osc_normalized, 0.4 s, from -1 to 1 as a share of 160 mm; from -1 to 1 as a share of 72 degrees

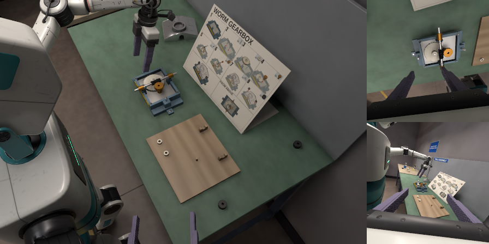R 280 -266 234, 47 87 -12, 88 -45 14, 128. L 477 349 132, -29 -1 -96, -3 -100 3, 89. Base. Camera 250 -445 936, 25 48 -84, 88 -48 -2

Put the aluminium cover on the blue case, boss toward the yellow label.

[0.000, 0.000, 0.000, 0.000, 0.000, 0.000, -1.00, 0.394, 0.443, 0.001, -0.015, -0.230, -0.029, -0.40, 0.000, 0.000, 0.000]
